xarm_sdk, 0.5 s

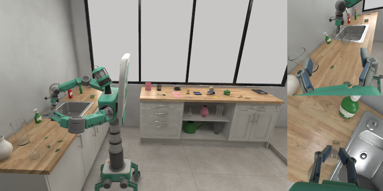R 702 -139 1076, 29 7 -96, 20 -98 -1, 23. L 492 232 1208, 53 -79 -31, -84 -55 -4, 116. Base. Camera -283 1553 1874, -1 -94 -35, -100 1 1
right.set_servo_cartesian([701.7, -138.8, 1075.9, -179.4, -17.1, 11.4])
right.set_gripper_position(167)
left.set_servo_cartesian([492.1, 232.5, 1208.0, -173.1, -71.6, -63.3])
left.set_gripper_position(850)
base.move(0.0, 0.0, 0.0)

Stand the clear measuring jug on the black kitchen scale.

right.set_servo_cartesian([658.6, -228.9, 1123.1, -179.2, -16.7, 10.9])
right.set_gripper_position(0)
left.set_servo_cartesian([491.7, 231.8, 1208.3, -172.7, -71.6, -63.6])
